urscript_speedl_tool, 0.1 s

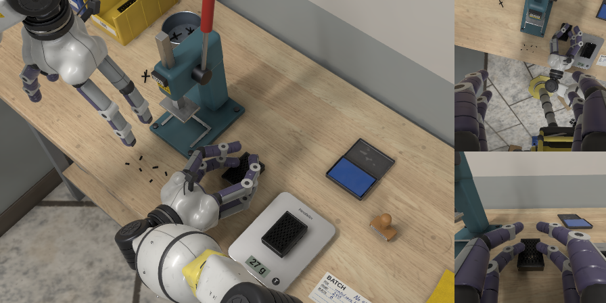R -86 1400 819, 66 23 72, 74 0 -68, 30, tips 29 -28 235, 29 27 235, -29 28 235, -29 -27 234. L -371 1054 768, 0 100 0, 87 0 -50, 202, tips 29 117 235, 29 -117 235, -29 -117 235, -29 117 235. Camera 2364, -7 85 52, 100 9 0

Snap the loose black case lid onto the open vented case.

speedl(in_tool([0.047, -0.002, -0.012, 0.00, 0.00, 0.00]), a=5) # right
rq_move(214) # right
set_thumb([0.000, -0.018, 0.004]) # right
set_index([0.000, 0.038, 0.007]) # right
set_middle([0.000, 0.030, 0.003]) # right
set_ring([0.000, -0.029, 0.002]) # right
speedl(in_tool([0.000, -0.001, 0.000, 0.00, 0.00, 0.00]), a=5) # left
rq_move(0) # left
set_thumb([0.000, 0.000, 0.000]) # left
set_index([0.000, 0.000, 0.000]) # left
set_middle([0.000, 0.000, 0.000]) # left
set_ring([0.000, 0.000, 0.000]) # left
